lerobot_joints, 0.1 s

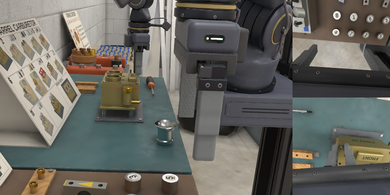R joints -73 55 -63 128 49 39 146, 323 -92 901, 0 0 -100, -20 98 0, 14. L joints 39 14 -23 93 -5 57 -59, 260 587 989, 0 0 -100, 0 -100 0, 110. Torso joints 541. Base. Camera 331 936 1128, -4 -95 -30, -100 3 5
{"right_j1.pos": -73.4, "right_j2.pos": 54.7, "right_j3.pos": -63.2, "right_j4.pos": 128.3, "right_j5.pos": 48.6, "right_j6.pos": 39.1, "right_j7.pos": 146.3, "right_grip.pos": 13, "left_j1.pos": 38.9, "left_j2.pos": 14.0, "left_j3.pos": -23.4, "left_j4.pos": 92.6, "left_j5.pos": -5.0, "left_j6.pos": 57.0, "left_j7.pos": -58.7, "left_grip.pos": 100, "t1.pos": 541.4, "forward.pos": 0.0, "left.pos": 0.0, "turn_left.pos": 0.0}

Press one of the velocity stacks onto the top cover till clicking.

{"right_j1.pos": -73.8, "right_j2.pos": 54.6, "right_j3.pos": -63.7, "right_j4.pos": 128.1, "right_j5.pos": 48.2, "right_j6.pos": 39.6, "right_j7.pos": 146.6, "right_grip.pos": 20, "left_j1.pos": 38.9, "left_j2.pos": 14.0, "left_j3.pos": -23.4, "left_j4.pos": 92.6, "left_j5.pos": -5.0, "left_j6.pos": 57.0, "left_j7.pos": -58.7, "left_grip.pos": 100, "t1.pos": 541.5, "forward.pos": 0.0, "left.pos": 0.2, "turn_left.pos": 0.0}
